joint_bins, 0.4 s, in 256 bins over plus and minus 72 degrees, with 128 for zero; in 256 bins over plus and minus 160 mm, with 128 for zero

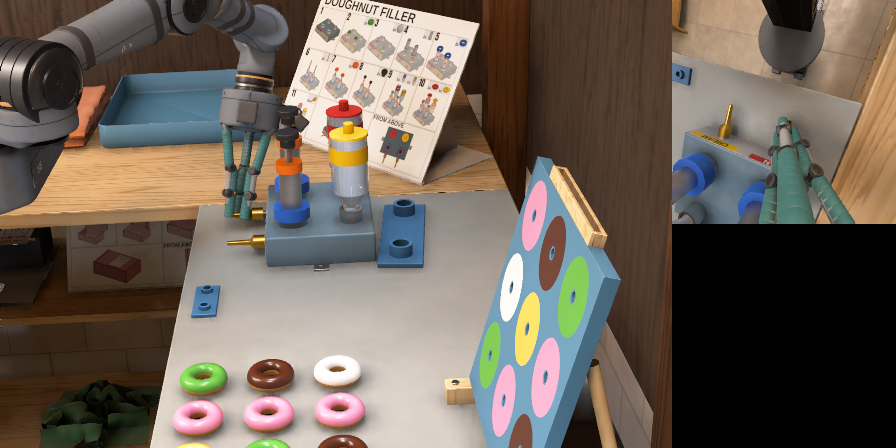R joints 37 -94 75 48 -31 96 151, 407 218 29, -19 -35 -92, -85 53 -3, 14. Torso joints 801. Camera 552 -1496 764, 1 91 -41, 100 -3 -4

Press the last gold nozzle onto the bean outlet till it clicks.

126 131 128 127 127 129 127 0 128
